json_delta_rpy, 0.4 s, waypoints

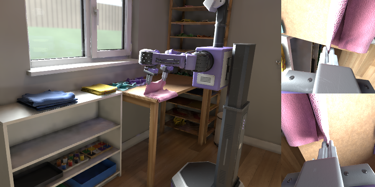R 507 -132 885, 22 -1 -98, 97 -4 22, 4. L 515 83 886, 22 -1 -98, -97 4 -22, 4. Base. Camera -434 1481 1243, 57 -78 -25, -80 -59 3

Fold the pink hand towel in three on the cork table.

{"right": {"position": {"x": -40.2, "y": 3.7, "z": -13.6}, "rotation": {"roll": -0.4, "pitch": -8.0, "yaw": 0.0}, "grip": 0.00}, "left": {"position": {"x": -41.6, "y": 3.3, "z": -12.4}, "rotation": {"roll": -0.4, "pitch": -7.9, "yaw": 0.0}, "grip": 0.00}}
